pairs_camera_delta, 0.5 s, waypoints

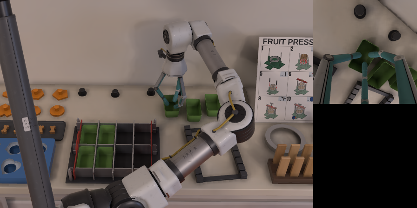R 58 -4 1662, -2 74 67, 100 -4 8, 23, tips 0 -18 199, 16 9 199, -16 9 199. Base. Camera 1980, 3 -74 -67

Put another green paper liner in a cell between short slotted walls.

position x=-2 y=-14 z=-19 rotation rx=-0.3 ry=+0.0 rz=+0.8 grip=+11 thumb thumb_x=+0 thumb_y=-5 thumb_z=+1 index index_x=+3 index_y=+4 index_z=+1 middle middle_x=-2 middle_y=+4 middle_z=+1 | base forward=+0 left=+0 turn_left=+0.0
